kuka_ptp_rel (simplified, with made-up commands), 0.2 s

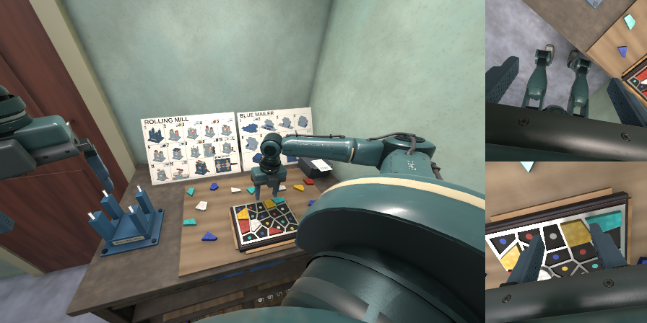R joints 35 83 -45 116 82 -84 58, 356 -400 88, -1 1 -100, -46 -89 -1, 57. L joints 112 21 -85 94 -68 101 -104, 414 44 336, 0 0 -100, 0 -100 0, 110. Torso joints 407. Base. Head -41 35. Camera 96 -58 532, 62 -54 -57, -66 -75 0

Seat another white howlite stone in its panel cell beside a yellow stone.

R: PTP_REL {A1 -1.61, A2 1.72, A3 -0.23, A4 -9.39, A5 1.74, A6 3.63, A7 -9.93}
